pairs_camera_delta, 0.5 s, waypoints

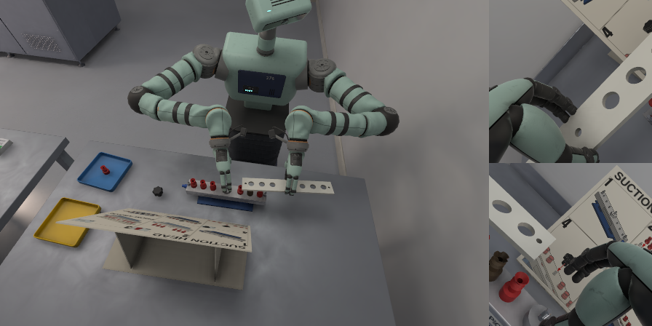R -55 60 740, 6 75 66, 4 66 -75, 56, tips 13 5 105, 20 73 105, 5 74 105. L 138 69 720, -6 71 70, 3 -70 72, 42, tips 13 -12 105, 19 -67 105, 5 -67 105. Base. Camera 1611, 6 -58 -81

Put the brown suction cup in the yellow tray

R: position x=+78 y=+28 z=+24 rotation rx=-6.8 ry=-7.4 rz=-0.9 grip=+1 thumb thumb_x=+0 thumb_y=+0 thumb_z=+0 index index_x=+0 index_y=+0 index_z=+0 middle middle_x=+0 middle_y=+0 middle_z=+0 | L: position x=+123 y=+11 z=-4 rotation rx=-7.3 ry=-3.1 rz=-3.8 grip=-15 thumb thumb_x=+2 thumb_y=-30 thumb_z=-8 index index_x=-1 index_y=+15 index_z=-3 middle middle_x=+0 middle_y=+15 middle_z=-4 | base forward=+0 left=+0 turn_left=+0.0
